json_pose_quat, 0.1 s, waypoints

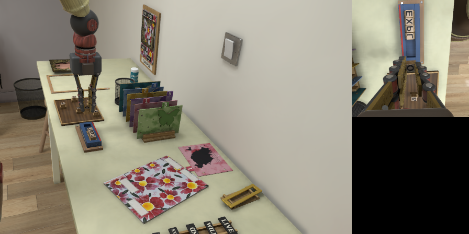R 463 196 101, 0 1 -100, -100 -2 0, 15. Camera 297 -795 596, 41 79 -46, 91 -40 11
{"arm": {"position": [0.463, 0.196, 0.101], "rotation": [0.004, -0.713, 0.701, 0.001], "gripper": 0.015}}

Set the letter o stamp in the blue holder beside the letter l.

{"arm": {"position": [0.461, 0.164, 0.090], "rotation": [0.002, -0.713, 0.701, -0.001], "gripper": 0.011}}
